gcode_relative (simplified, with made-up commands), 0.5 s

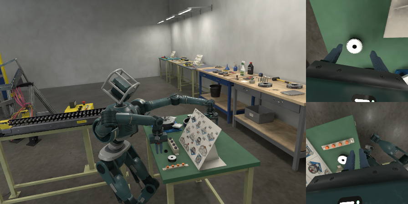R 405 -132 136, -1 0 -100, -79 -62 0, 14. L 579 474 75, 0 0 -100, -91 -42 0, 82. Base. Camera 977 -1134 819, -48 82 -29, 87 48 -8

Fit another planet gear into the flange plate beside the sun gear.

T2 G91 G1 X0.1 Y0.1 Z-25.4
